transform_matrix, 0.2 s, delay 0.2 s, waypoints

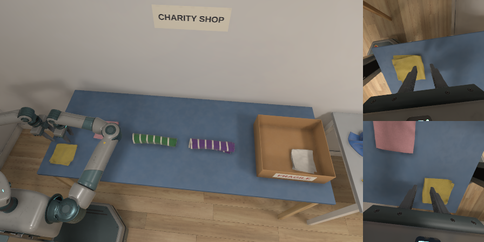R 540 30 932, 0 12 -99, -100 0 0, 45. L 539 141 931, 0 -12 -99, 100 1 0, 44. Base. Camera -73 -807 2245, 53 7 -85, 11 -99 -2
right matrix: 0.001 -1.000 -0.001 0.540 -0.993 -0.001 0.119 0.030 -0.119 0.001 -0.993 0.932; gripper: 0.045
left matrix: -0.007 1.000 0.001 0.539 0.993 0.007 -0.121 0.141 -0.121 0.000 -0.993 0.931; gripper: 0.044
base: 0.000 0.000 0.000

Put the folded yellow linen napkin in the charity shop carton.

right matrix: -0.002 -1.000 -0.007 0.539 -0.992 0.001 0.122 0.034 -0.122 0.007 -0.992 0.924; gripper: 0.044
left matrix: -0.014 1.000 0.003 0.538 0.993 0.015 -0.117 0.146 -0.118 0.001 -0.993 0.923
